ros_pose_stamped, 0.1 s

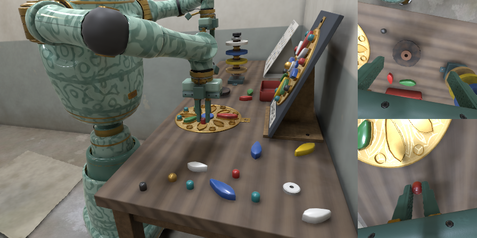R 472 -89 70, -1 -1 -100, 100 8 -1, 17. L 353 359 221, 1 0 -100, 0 100 0, 110. Base. Camera 709 -757 388, -40 82 -41, 91 40 -8
right_pose: {position: {x: 0.4717, y: -0.0895, z: 0.0701}, orientation: {x: 0.679, y: 0.734, z: -0.006, w: 0.001}}
right_gripper: {position: 0.0167}
left_pose: {position: {x: 0.3526, y: 0.3589, z: 0.2209}, orientation: {x: 0.000, y: 1.000, z: 0.002, w: 0.006}}
left_gripper: {position: 0.1100}
base: {forward: 0.0000, left: 0.0000, turn_left: 0.000}

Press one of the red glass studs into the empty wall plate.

right_pose: {position: {x: 0.4798, y: -0.0494, z: 0.0600}, orientation: {x: 0.679, y: 0.734, z: -0.001, w: 0.001}}
right_gripper: {position: 0.0076}
left_pose: {position: {x: 0.3527, y: 0.3589, z: 0.2209}, orientation: {x: 0.000, y: 1.000, z: 0.001, w: 0.006}}
